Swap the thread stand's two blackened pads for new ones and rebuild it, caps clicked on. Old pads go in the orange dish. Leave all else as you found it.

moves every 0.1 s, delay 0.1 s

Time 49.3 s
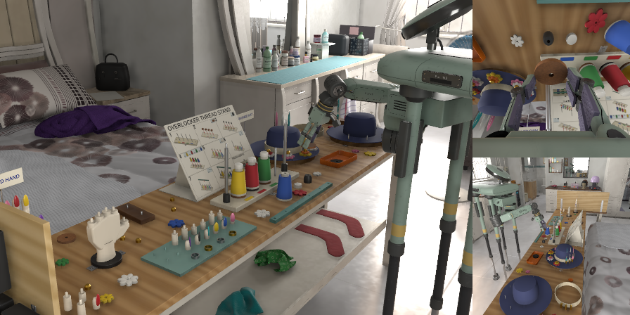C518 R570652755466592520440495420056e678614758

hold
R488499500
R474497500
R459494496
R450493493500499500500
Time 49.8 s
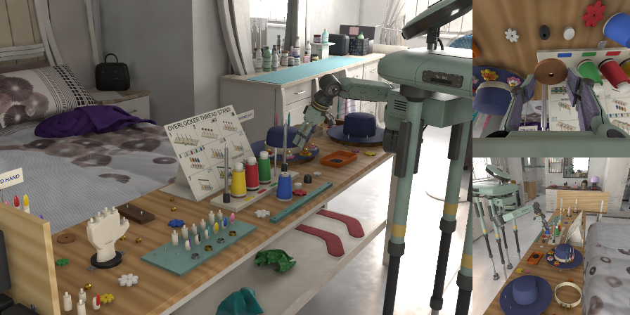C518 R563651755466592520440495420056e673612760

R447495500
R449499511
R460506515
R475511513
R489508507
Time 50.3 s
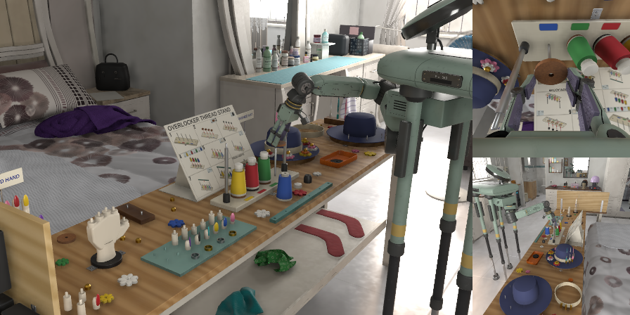C518 R539651757466592519440495420056e648607766

hold
R501500500500499500500
hold
hold
R500502501
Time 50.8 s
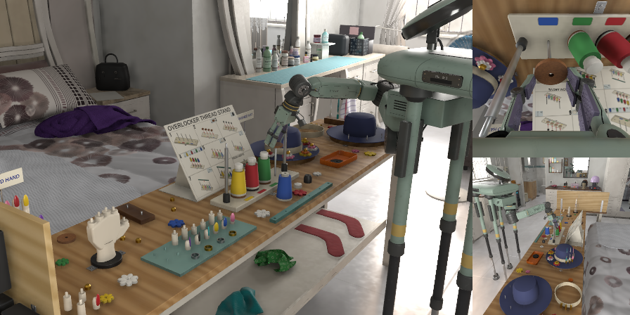C518 R538652758466592519441495419056e646608767

R501505501
R501508501
R500511500
R500521500
R500532500
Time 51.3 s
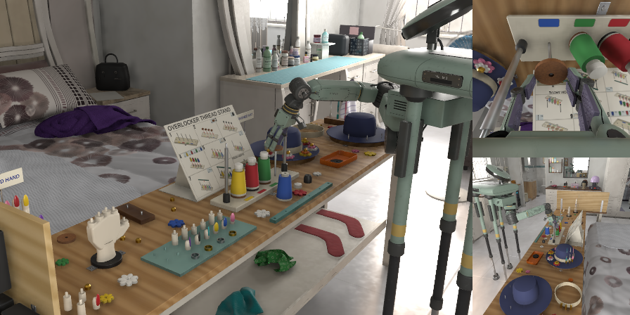C518 R538656759466592519441495419056e646610767

R500545500
R500552500e500528503
R500549500
R500538499
R501523499
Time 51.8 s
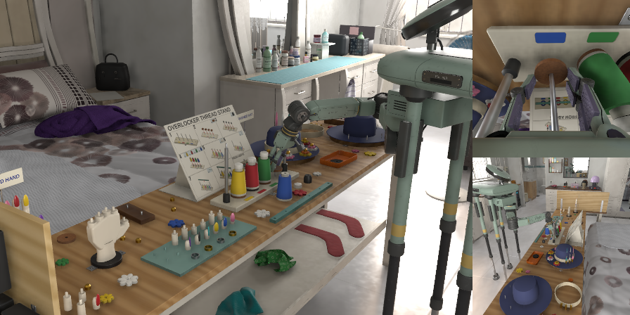C518 R538679759466592519441495419056e647621768

R501512500
hold
hold
hold
R499500500500500500510
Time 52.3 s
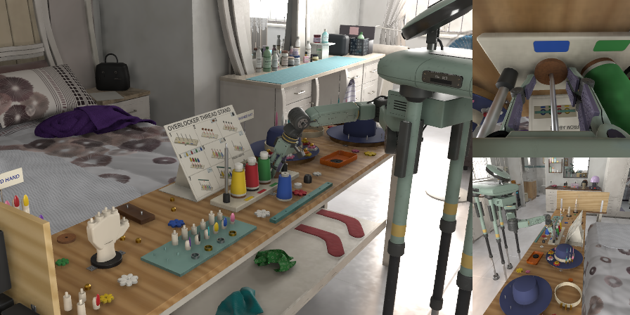C518 R538684759466592519441495419056e647624768

R499500500500500500507
hold
hold
R501498500
R500494500
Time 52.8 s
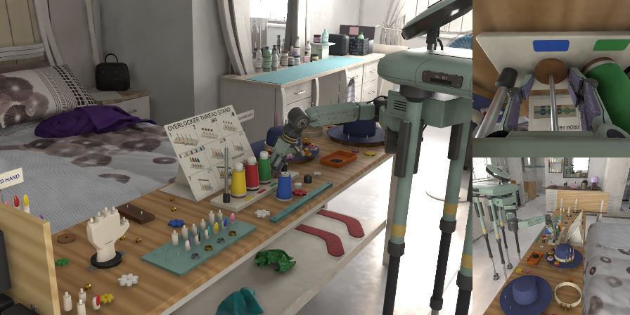C518 R538684759466592519441495419063e647624768

R502486498499500499500
R506476496498500497500
R516474492497500493484
R527479487495500490500
R536491486493500487500
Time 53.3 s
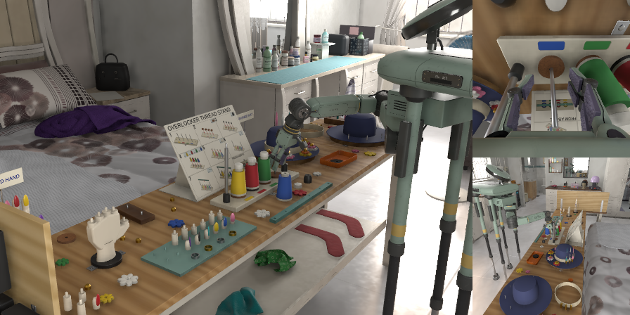C518 R544673755474595515441496419058e648616768

R542501490492500485500e514497498
R545507496491499485500e516500497
R547512502491499485500e520501496
R542513505493500488500e521502496
R532511502496500492500
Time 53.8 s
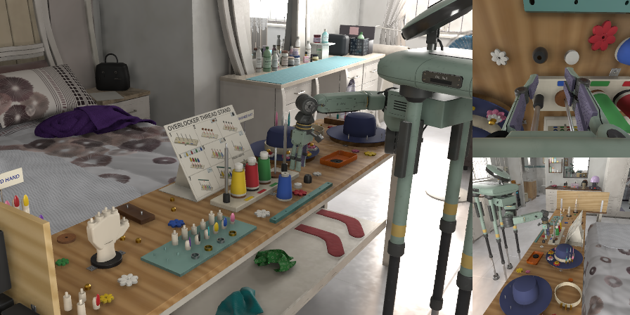C518 R564676754495600503441499419047e655615766

R519507500
R508504499
R502501500
hold
hold
R500509500500500500496
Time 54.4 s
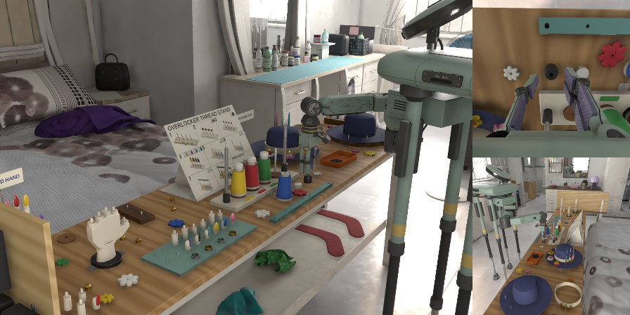C518 R571679754500600500441500419047e661616765

R500518500
R500522500
R500519500500500500485
R500512500
R500505500
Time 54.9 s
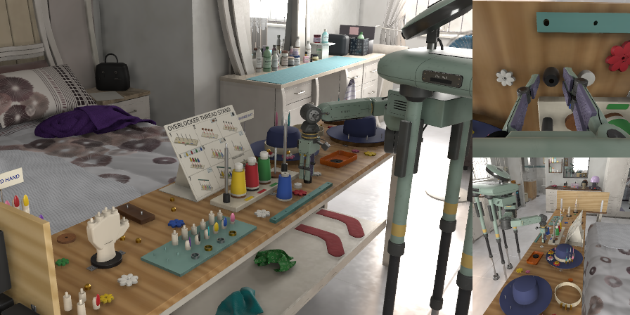C518 R571687754500600500441500419037e661620766

hold
hold
hold
R500497500
R500491500
R498477500
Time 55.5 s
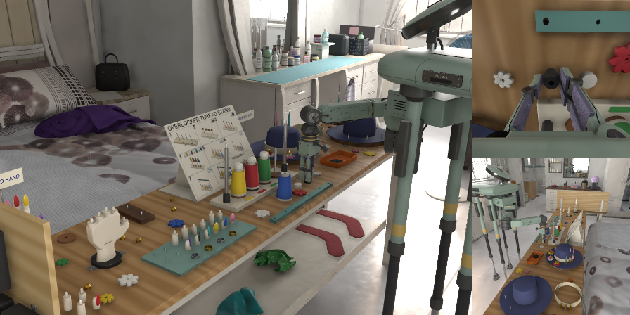C518 R571687754500600500441500419032e661620766

R494464501
R486455501
R480452500
R474452497
R470455495
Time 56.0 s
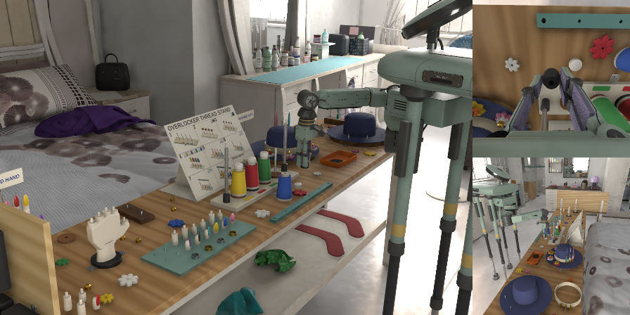C518 R566669754500600500441500419032e656611766

R465460496
R461466499
R458477507
R459487514
R468499515
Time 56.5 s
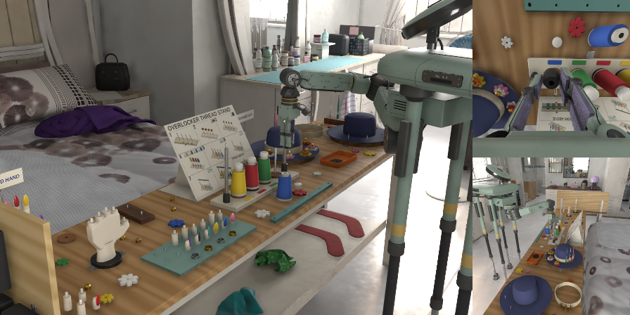C518 R546649754500600500441500419032e632601765

R481507511
R492507506
R497503502
hold
hold
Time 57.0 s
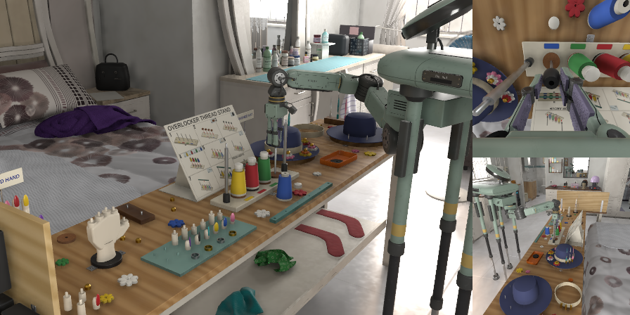C518 R538651758500600500441500419032e628602765

R501502500
R501504500
R501507500
R500511500
R500520500
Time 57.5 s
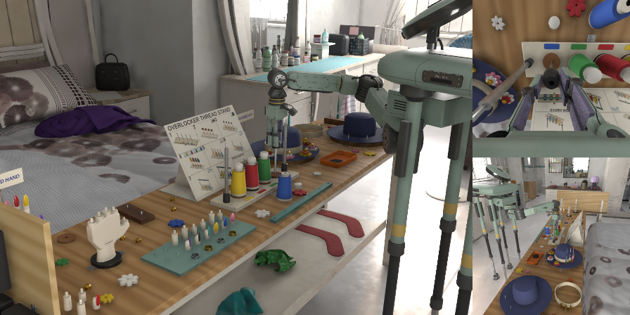C518 R539653758500600500441500419032e628603766

R500530500
R500543500
R500550500
R500546500
R500534499500500500500
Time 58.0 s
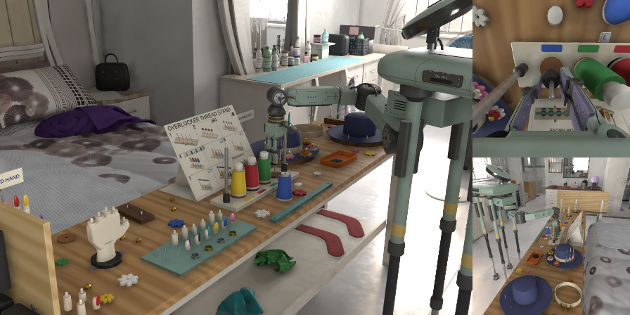C518 R539672758500600500441500419032e628611767

R501521500
R500511500
hold
hold
hold
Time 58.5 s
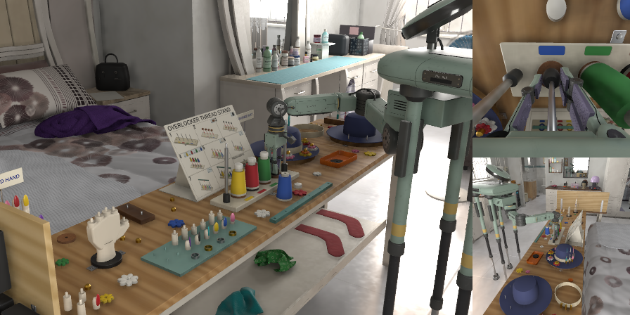C518 R539680758500600500441500419032e628616768

hold
R500500500500500500510
hold
hold
hold
R500499500
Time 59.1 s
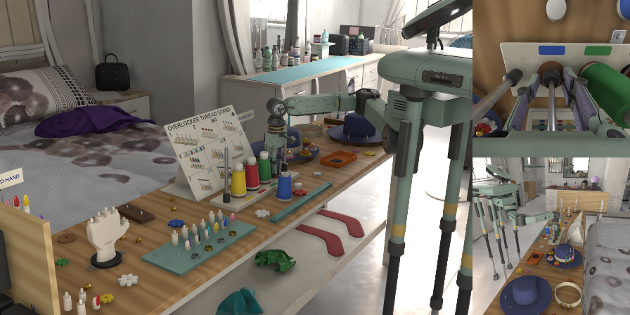C518 R539680758500600500441500419042e628616768

R500496500
R501491499
R503480496
R507471491
R515470479
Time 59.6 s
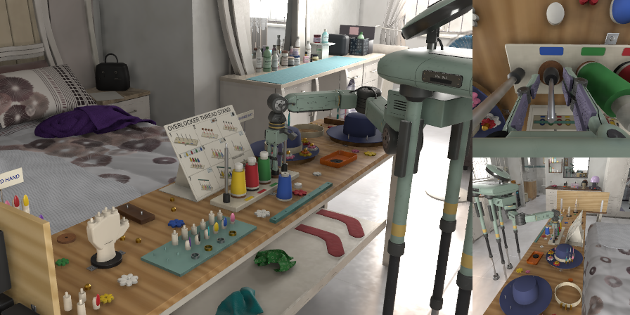C518 R539674757500600500441500419042e629614768

R521475468
R517481457
R509485451
R499488449
R493488447
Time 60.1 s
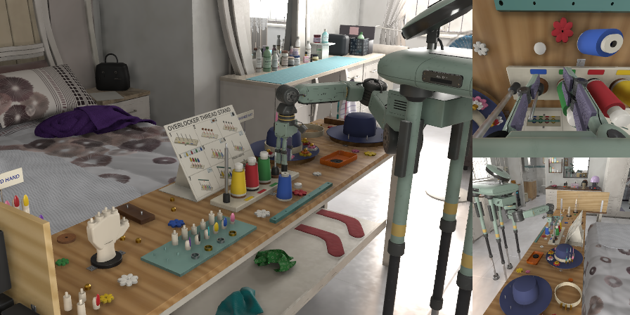C518 R547663738500600501441500419042e633607767

R491488449
R494489451
R498493461
R500497473
R501499486
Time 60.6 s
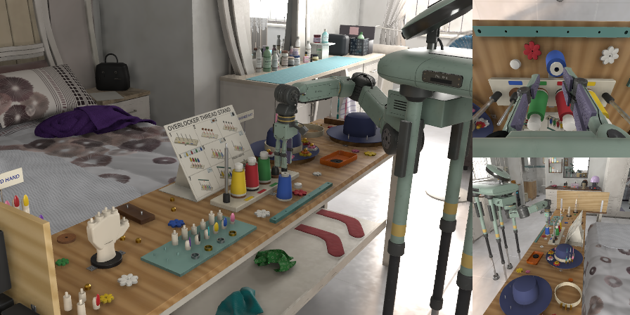C518 R544658713500600501441501419042e619600763

hold
hold
hold
hold
R500509500500500500497
R500517500
